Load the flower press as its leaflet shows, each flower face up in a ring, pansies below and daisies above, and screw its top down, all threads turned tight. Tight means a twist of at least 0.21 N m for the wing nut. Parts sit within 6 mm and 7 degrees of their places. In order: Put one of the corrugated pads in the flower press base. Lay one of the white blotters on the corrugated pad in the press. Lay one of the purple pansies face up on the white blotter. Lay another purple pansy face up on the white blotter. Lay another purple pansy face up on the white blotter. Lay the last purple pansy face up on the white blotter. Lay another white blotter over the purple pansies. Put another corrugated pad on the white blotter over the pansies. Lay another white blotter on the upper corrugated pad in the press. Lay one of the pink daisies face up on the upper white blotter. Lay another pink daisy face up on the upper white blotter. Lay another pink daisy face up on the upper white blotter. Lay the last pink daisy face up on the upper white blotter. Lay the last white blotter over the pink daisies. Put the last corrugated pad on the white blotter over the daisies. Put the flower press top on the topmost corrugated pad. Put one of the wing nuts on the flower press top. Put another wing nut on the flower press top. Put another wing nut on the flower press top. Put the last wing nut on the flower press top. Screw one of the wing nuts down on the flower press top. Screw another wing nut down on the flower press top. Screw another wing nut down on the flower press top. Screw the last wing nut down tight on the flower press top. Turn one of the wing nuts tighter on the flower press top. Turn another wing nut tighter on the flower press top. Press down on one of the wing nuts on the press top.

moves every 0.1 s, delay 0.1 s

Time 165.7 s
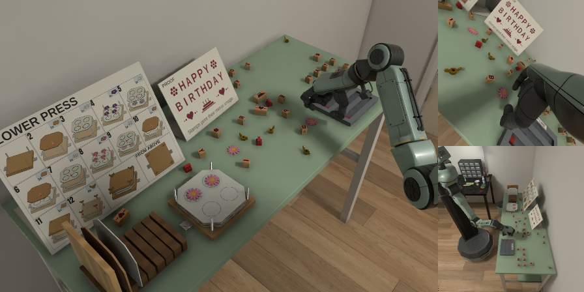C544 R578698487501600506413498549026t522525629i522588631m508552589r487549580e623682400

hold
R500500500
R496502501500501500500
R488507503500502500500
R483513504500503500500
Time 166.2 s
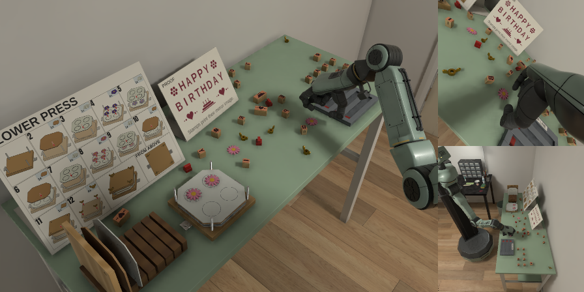C544 R575699488501600505413498550026t522525629i522588631m508552589r487549580e622682400

R486518503
R493519502500501500500
R497516500
R499511500
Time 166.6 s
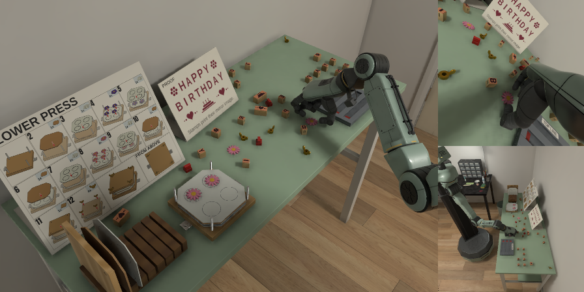C544 R571706489501600505414498552026t522525629i522588631m508552589r487549580e621683399

R500505500
Ri500501500
hold
Rt501500500
Rt500504500i500497501
Rt500505500i500496501
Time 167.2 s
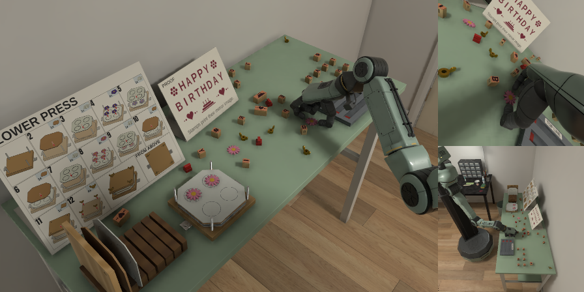C544 R571708489501600505414498552026t522525629i522588630m508552589r487549580e621683398

hold
Rt501503500i501495500
Ri501495500
Rt500502500
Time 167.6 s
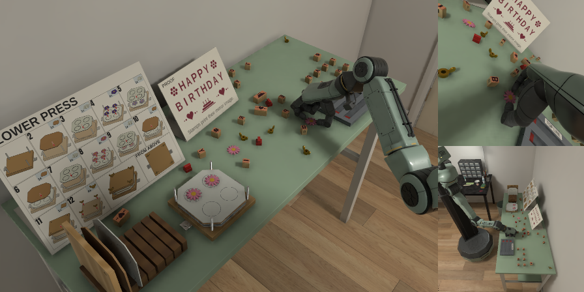C544 R571708489501600505414498552019t522530629i523584630m508552589r487549580e621683398

Rt500502500i500495500
Rt500499500i500499500
Rt500500499i500498499m500500497r500500497
Rt500502499i500497499m500500496r500500496
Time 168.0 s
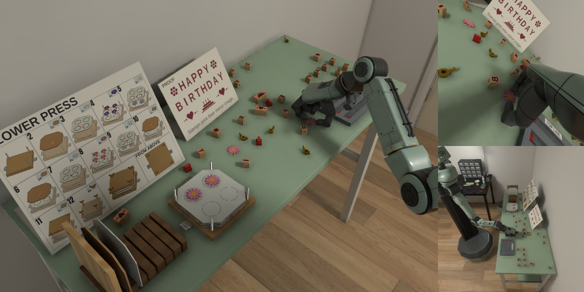C544 R571708489501600505414498552017t522530629i523581630m508552589r487549580e621683398

hold
Rm500500496r500500497
Rm500500496r500501497
hold
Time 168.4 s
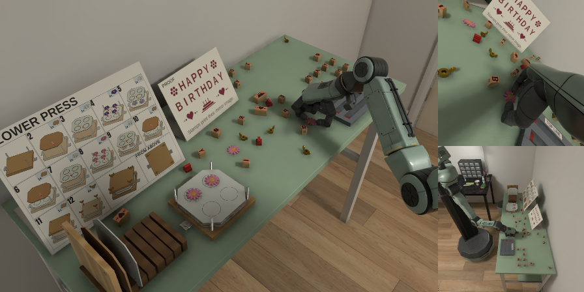C544 R571708489501600505414498552017t522530629i523581630m508553584r487549575e621683398

hold
hold
R500500500
R500498499
R500494500
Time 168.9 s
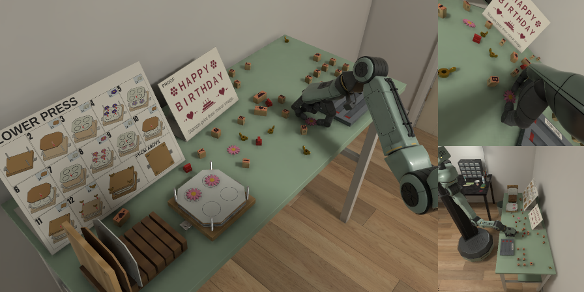C544 R571708488501600505414498552017t522531629i523581630m508552582r487550573e621683398

R500489500
R500486500
R500485500
R500486500
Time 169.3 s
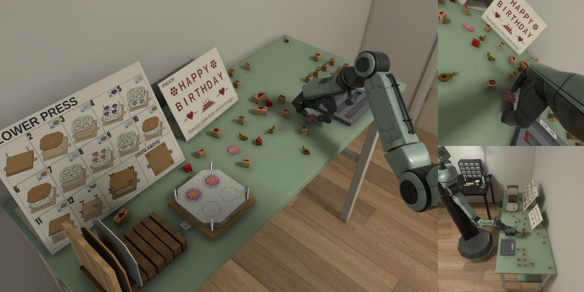C544 R571702488501600505414498552017t522531629i523581630m508552582r487550573e620682399

R500490500
R500494500
hold
hold
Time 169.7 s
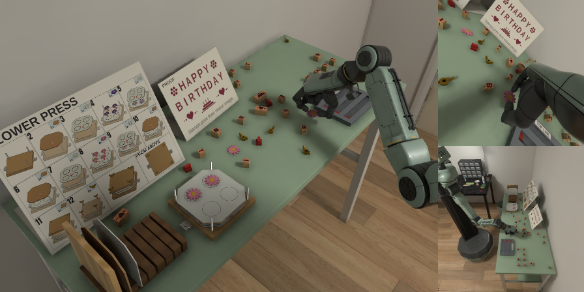C544 R571699488501600505414498552017t522531629i523581630m508552582r487550573e620682400

R501500500
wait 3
R490497489500501500500
R480493478500503500500
R471491468500503499500
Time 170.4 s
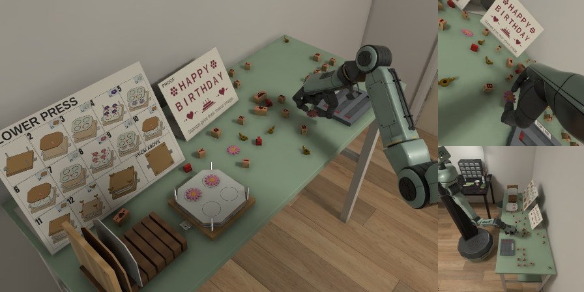C544 R568698485501600505415498553017t522531629i523581630m508552582r487550573e618683398

R467491462499503499500
R466492460499504499500
R466493459499504499500
R466493460499504500500
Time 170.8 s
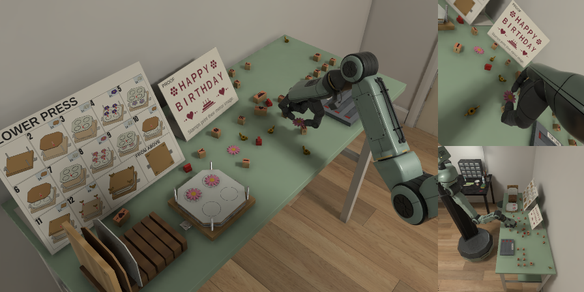C544 R554694469503600505418499558017t522531629i523580630m508552582r487550573e612686389

R466494459499503500500
R466494459499503500500
R466495459499504500500
R466495459500504500500
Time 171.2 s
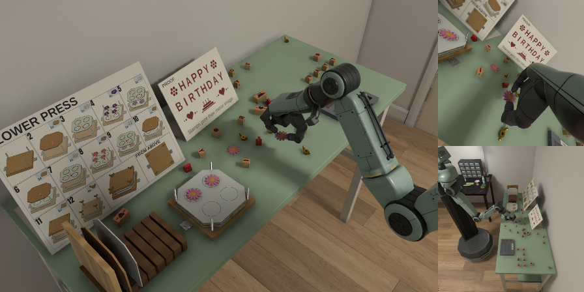C544 R541692453503600504421500562017t522531629i523580630m508552582r487550573e608687383

R466495459500503500500
R466495459499503500500
R466495459499504500500
R466496458500504501500
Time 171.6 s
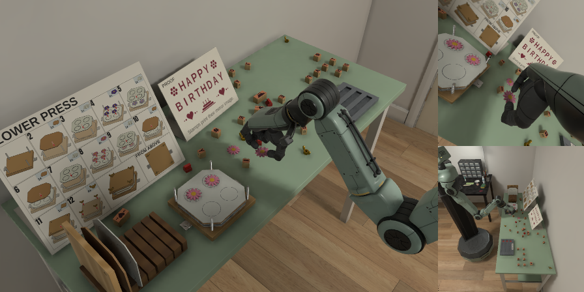C544 R526690435503600504425500566017t522531629i523580630m508552582r487550573e601688375

R467497458500503501500
R469500459500504501500
R471504462500505501500
R479513473501504501500
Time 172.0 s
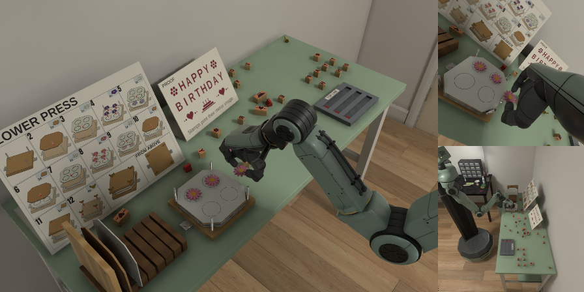C544 R510689414503600504430499572017t522531629i523580630m508552582r487550573e593687366

R489520485501503501500
R496521494
R499516499
R500509500
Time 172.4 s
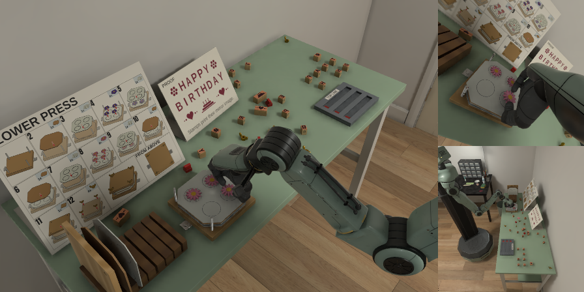C544 R506697408502600505433498575017t522531629i523580630m508552582r487550573e595688362

hold
hold
hold
hold
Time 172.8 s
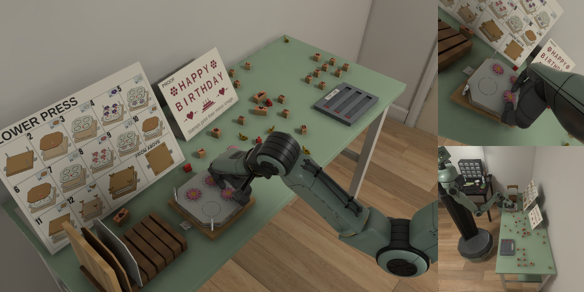C544 R506698408502600505433498574017t522531629i523580630m508552582r487550573e596688362

R501500501
hold
hold
hold
Rt500501500i500498500r500500499
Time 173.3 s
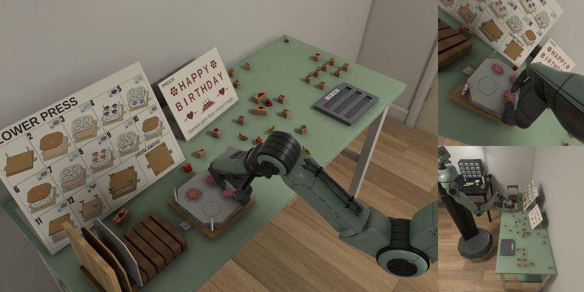C544 R506698408502600505433498574017t522531629i523580630m508552582r487550573e596688362

Rt500501500i500499500r500499500
R501500500500501500500t500499500i500501500r500500501
Rr500500501
R500501500t500498500i500502500
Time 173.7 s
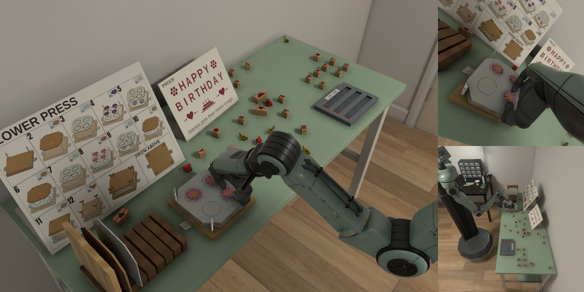C544 R506698408502600505434498575017t522530629i523581631m508552582r487549574e596688362

Rt500497500i499504500m500500502r500500501
Rt500494500i499507500m500500505r500499503
Rt500496500m500500506r500499504
Rm500500505r500499504
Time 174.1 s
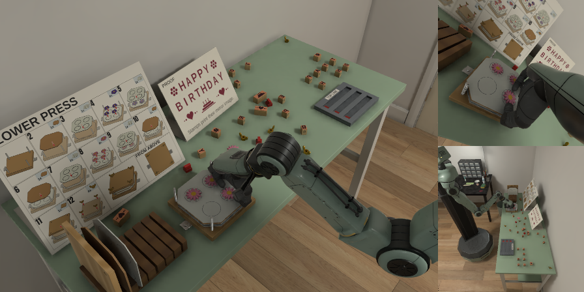C544 R506698408502600504434498575024t522526629i522586631m508552585r487549576e596688362

Rm500500503r500500503
R500494499500499500500m500500502
R500484500
R503478509500498499500
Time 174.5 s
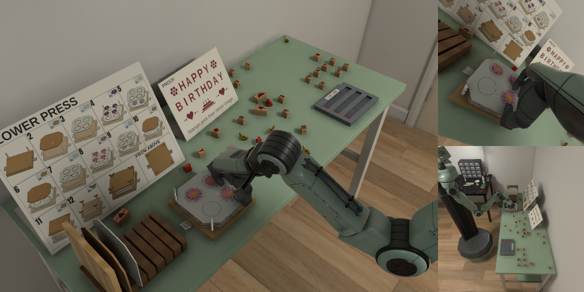C544 R506696408502600505433498574026t522525629i522588631m508552589r487548579e596688362

R507478523499495498500
R511484536498493499500
R513494544499493500500
R513502545500494500500
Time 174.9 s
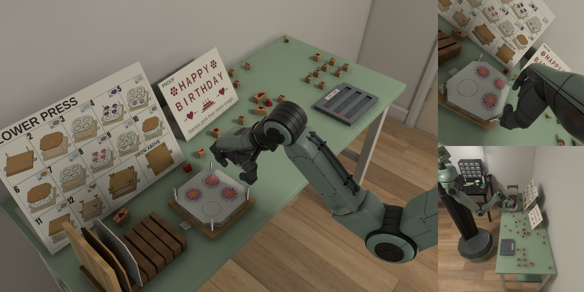C544 R509689420503600503427500569026t522525629i522588631m508552589r487548579e592685369

R511505546501494500500
R511506546501494501500
R512507545501494501500
R510509541501494501500
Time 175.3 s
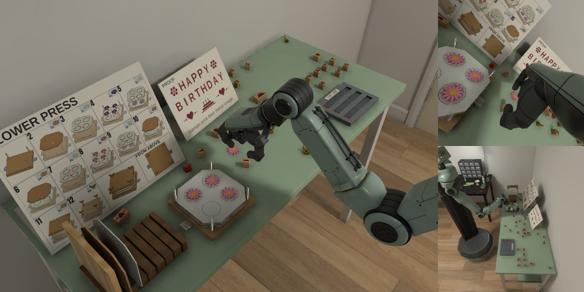C544 R515691442502600504420499560026t522525629i522588631m508552589r487548579e595683381

R507510535501494501500
R503512526501496501500
R498513516501498501500
R496510508
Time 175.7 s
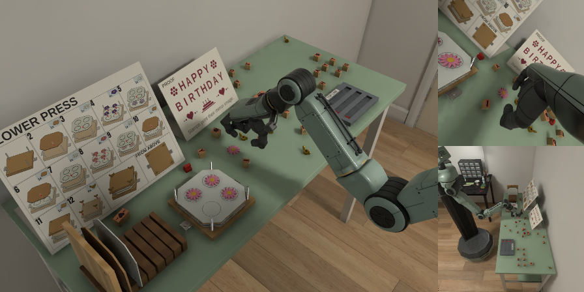C544 R516696454501600505417498555026t522525629i522588631m508552589r487548579e596682386

R498505503
hold
hold
hold
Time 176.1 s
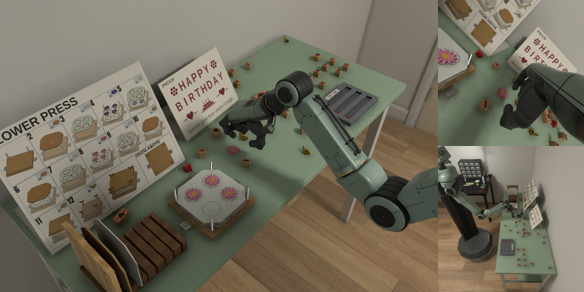C544 R516698455501600505416498555026t522525629i522588631m508552589r487548579e597682386

hold
hold
R491504502
R483510504
R484516504
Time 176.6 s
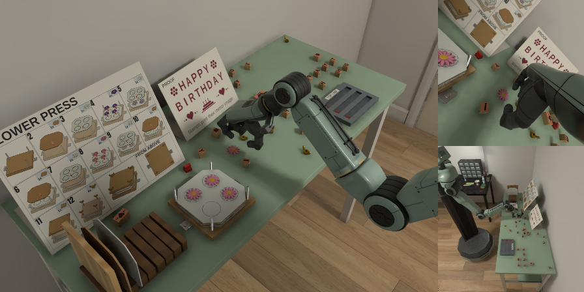C544 R512700456501600505417498555026t522525629i522588631m508552589r487548579e595681387

R490520502
R495518500
R499514500
R501508500
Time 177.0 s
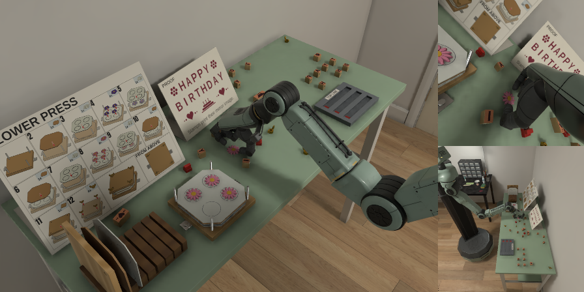C544 R509707457501600505417498555026t522525629i522588631m508552589r487548579e595681386

hold
hold
Rt500504500i500496500
Rt500505500i501495500
hold
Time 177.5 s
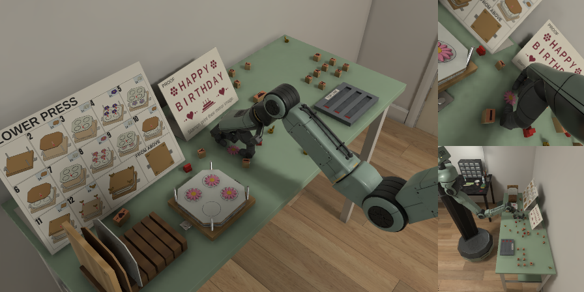C544 R509708457501600506417497555026t522525629i522588630m508552589r487548579e595681386

Rt500503500i500495500
Ri500495500
Rt500502500
Rt500502500i500495500
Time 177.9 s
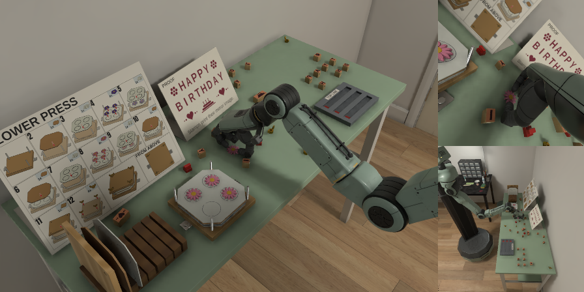C544 R509708457501600506417498555018t522530629i523581630m508552589r487548579e595681386

Rt500500499i500499500m500500499
Ri500498499m500500497r500500497
Rt500503499i500497499m500500496
Rm500500496r500500496
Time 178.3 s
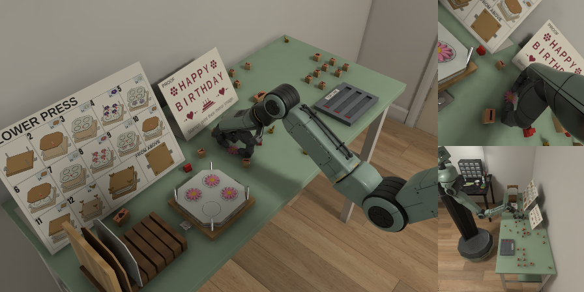C544 R509708457501600506417497555018t522530628i523580630m508552587r487549577e595681386

Rm500500496r500500497
hold
Rm500500497r500501497
hold
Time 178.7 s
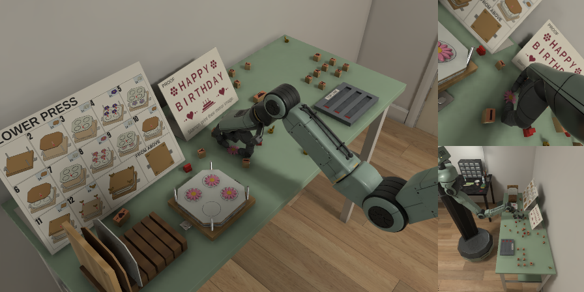C544 R509708457501600506417497555017t522530629i523581630m508552583r487549574e595681386

hold
R500500501
R500498501
R500494500
R500489500
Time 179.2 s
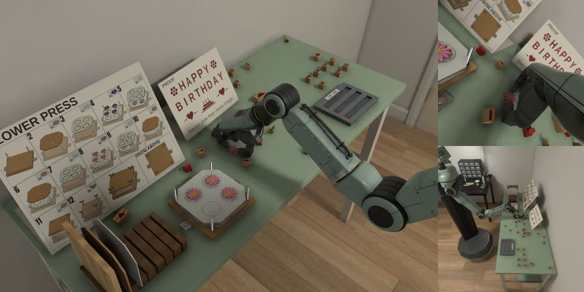C544 R509707457501600505417498555017t522531629i523581631m508552582r487549572e595681386

R500486500
R500485500
R500486500
R500490500
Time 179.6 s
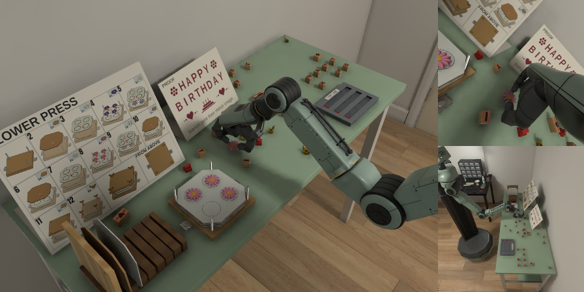C544 R509702457501600506417497555017t522531629i523581631m508552582r487549572e594680387

R500494500
R500497500
hold
hold
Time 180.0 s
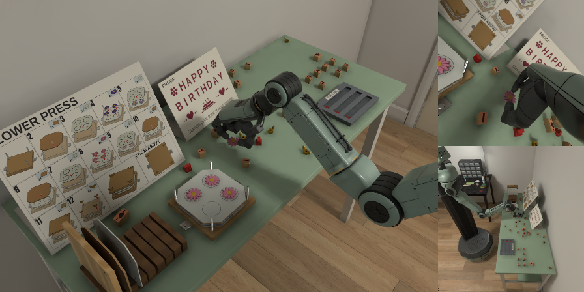C544 R509699457501600505417498555017t522531629i523581631m508552582r487549572e593680388

hold
hold
hold
R500500499
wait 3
R498495488500499500500
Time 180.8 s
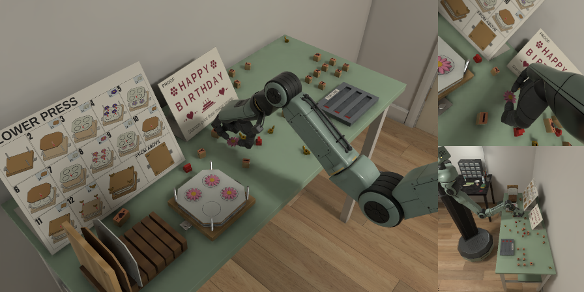C544 R509699457501600505417498555017t522531629i523581631m508552582r487549572e593680388

R496490474500498500500
R495486462500498499500
R495484455500497499500
R494485453499497500500
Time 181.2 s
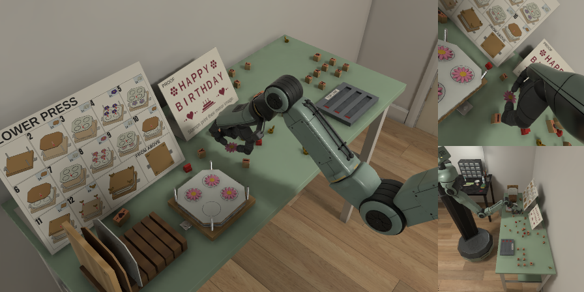C544 R507693441501600506415498552017t522531629i523581631m508552582r487549572e593682381

R492486453499497500500
R490489452499497499500
R487493451499496499500
R485497452
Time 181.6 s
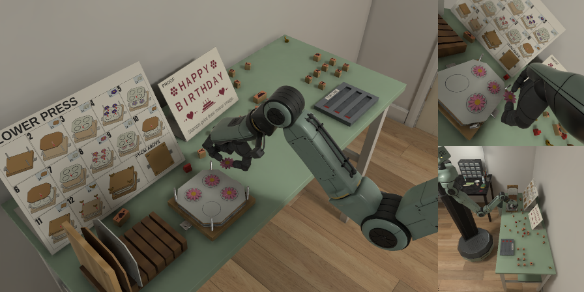C544 R503689420501600506412498548017t522531629i523581631m508552582r487549572e591684373

R484501453499497500500
R483504454499497500500
R484507458500497500500
R489513471
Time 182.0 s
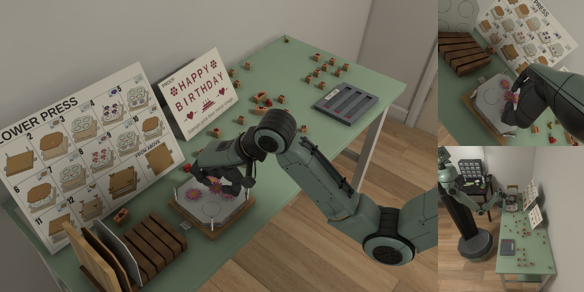C544 R496690400501600506410498545017t522531629i523581631m508552582r487549572e589685365

R494518485
R498518494
R500514498
R500508499
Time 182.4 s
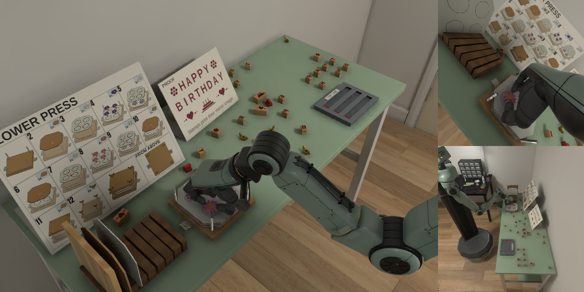C544 R494697396501600505410498544017t522531629i523581631m508552582r487549572e591686362

hold
R500500500500499500500
hold
hold
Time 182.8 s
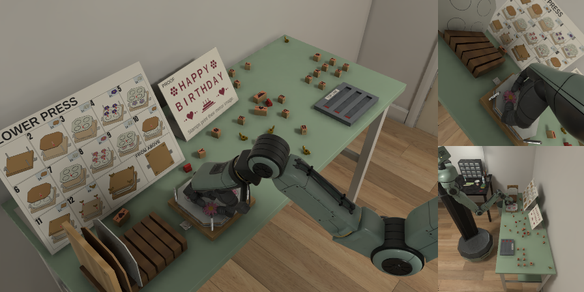C544 R494698396501600505410498543017t522531629i523581631m508552582r487549572e593687362

Rt500501500
Ri500499500
Rt500499500i500501500
hold
Rt500498500i500502500
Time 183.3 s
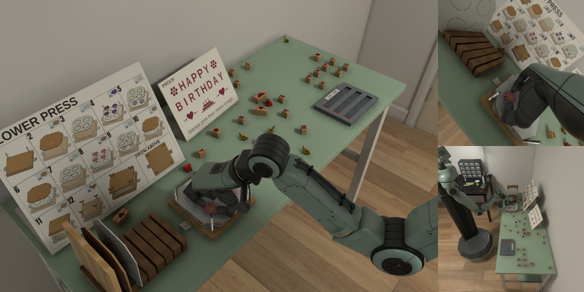C544 R494698396500600505410498543017t522531629i523581631m508552582r487549572e593687362

Rt500497500i499504500m500500503r500499503
Rt500494500i499507500m500500505r500499505
Rt500496500m500500506r500499506
Rm500500505
